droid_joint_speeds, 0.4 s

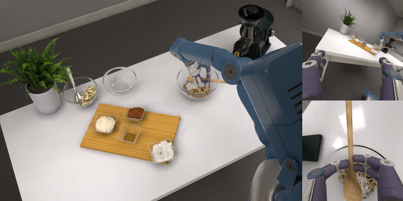R joints 127 45 50 -48 -96 -104, 427 -642 850, -54 -12 -83, 15 96 -24, 5, tips 0 -14 130, 12 8 130, -12 9 130. L joints 122 48 75 58 -81 -25, 607 334 868, 42 -90 -9, -83 -42 37, 126, tips 0 75 145, 12 -74 147, -12 -74 147. Torso joints 557. Camera 250 531 2060, 24 -61 -75, -95 -31 -5

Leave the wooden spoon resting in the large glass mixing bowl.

[-0.11, 0.09, -0.18, 0.34, 0.08, -0.14, 1.00, 0.000, 0.000, 0.000, 0.000, 0.000, 0.000, 0.000, 0.000, 0.000, 0.00, 0.00, 0.00, 0.00, 0.00, 0.00, 0.00, 0.000, 0.000, 0.000, 0.000, 0.000, 0.000, 0.000, 0.000, 0.000, 0.000]
